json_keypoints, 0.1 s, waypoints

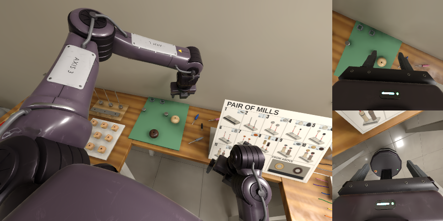R 371 -57 90, 0 0 -100, 0 -100 0, 110. L 610 278 172, 36 28 -89, 61 -80 0, 62. Base. Head 33 49. Camera 121 43 679, 54 36 -76, 55 -84 0
{"right": {"points": [371.4, -56.6, 210.1, 371.1, 8.3, 90.0, 371.1, -121.7, 90.2]}, "left": {"points": [567.2, 244.4, 278.8, 635.1, 245.0, 171.6, 585.3, 310.4, 172.0]}, "base": [0.0, 0.0, 0.000], "head": [0.579, 0.858]}

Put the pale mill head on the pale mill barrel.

{"right": {"points": [371.3, -56.3, 210.1, 371.1, 8.6, 90.1, 371.2, -121.4, 90.2]}, "left": {"points": [530.3, 241.9, 200.0, 598.8, 240.6, 93.2, 550.3, 307.1, 93.0]}, "base": [-0.1, 0.2, 0.001], "head": [0.571, 0.861]}
